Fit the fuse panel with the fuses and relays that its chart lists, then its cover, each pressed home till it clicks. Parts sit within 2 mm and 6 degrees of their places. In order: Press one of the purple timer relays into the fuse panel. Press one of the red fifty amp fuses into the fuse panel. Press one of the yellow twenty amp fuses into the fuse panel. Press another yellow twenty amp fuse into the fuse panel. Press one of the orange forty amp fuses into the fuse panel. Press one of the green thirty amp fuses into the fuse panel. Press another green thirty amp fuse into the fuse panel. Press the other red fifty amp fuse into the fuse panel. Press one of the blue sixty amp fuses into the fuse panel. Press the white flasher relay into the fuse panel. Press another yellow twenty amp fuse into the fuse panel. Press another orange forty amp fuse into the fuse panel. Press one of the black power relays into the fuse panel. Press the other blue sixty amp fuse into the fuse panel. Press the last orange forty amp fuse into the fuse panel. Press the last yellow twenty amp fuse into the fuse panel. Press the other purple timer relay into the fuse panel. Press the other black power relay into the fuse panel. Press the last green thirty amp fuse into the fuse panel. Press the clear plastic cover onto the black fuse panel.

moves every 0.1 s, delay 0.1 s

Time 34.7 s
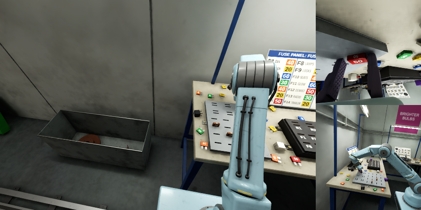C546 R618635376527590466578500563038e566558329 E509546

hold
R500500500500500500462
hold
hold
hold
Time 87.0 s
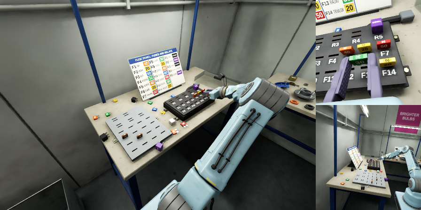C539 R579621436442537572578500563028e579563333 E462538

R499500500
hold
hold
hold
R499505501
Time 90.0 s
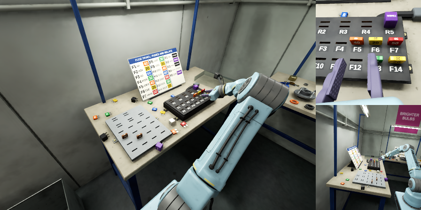C539 R572620431441555559562484577038e573557333 E462538

R449502498496477470500
R446502499496478472500
R445504499496480474500
R441503499498481476500
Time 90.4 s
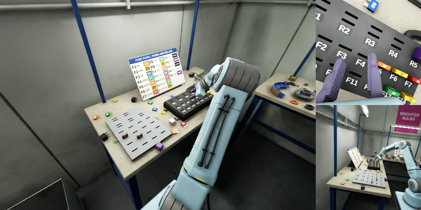C539 R550621429455582536521470593038e553549338 E462538

R440504500499481478500
R442505500500481479500
R443505501502480479500e459496504
R444505501504479478500
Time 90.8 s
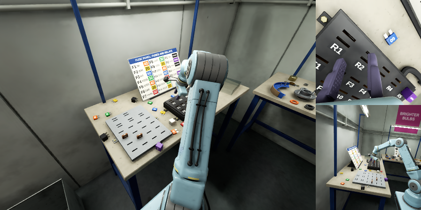C539 R524623429477594525482471594038e532544341 E462538

R446507502506477476500
R449508503507475475500
R452509503508474474500
R455511503508475474500
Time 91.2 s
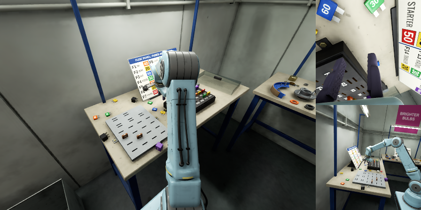C539 R500626430502595530441477578038e513544342 E462538

R462514503507478478500
R472516502504483482500
R485514501502490489500
R492510500500496495500
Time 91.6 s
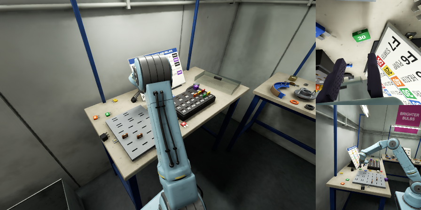C539 R483631431522588543414496551038e495547342 E462538

R499505500500499498500
hold
hold
hold
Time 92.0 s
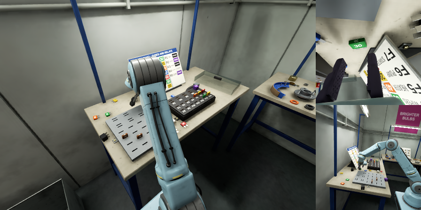C539 R481634431524586544412500548038e491549342 E462538

R501507502
R501514503
R501517504
R501514503
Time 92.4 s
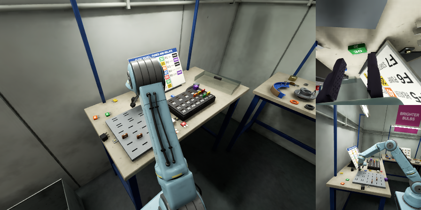C539 R482638432524587544412500548038e491550344 E462538

R502510502
R501506501
R501503501
hold
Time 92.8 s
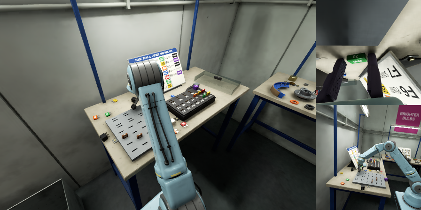C539 R482642433524586544412500548038e490552346 E462538

R500500500
hold
R500500500500501500462
hold
hold
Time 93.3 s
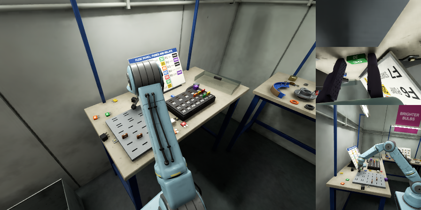C539 R482642433524586544413500549034e490553346 E462538

hold
hold
hold
R500498500
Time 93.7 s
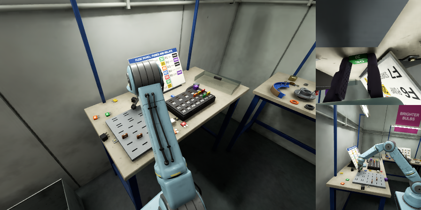C539 R482642433525586544413500549028e490553346 E462538

R500493500
R501485500500500501500
R506474499499505505500e517489494
R513466498498512510500e525486493
